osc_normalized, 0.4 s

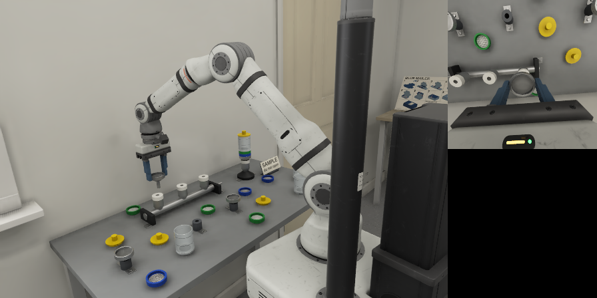R 632 206 168, -1 0 -100, -14 99 0, 53. Base. Camera -382 613 585, 78 -54 -30, -58 -81 -6

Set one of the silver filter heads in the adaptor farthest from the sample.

[0.045, 0.016, -0.097, 0.000, 0.000, 0.000, 0.21, 0.000, 0.000, 0.000]
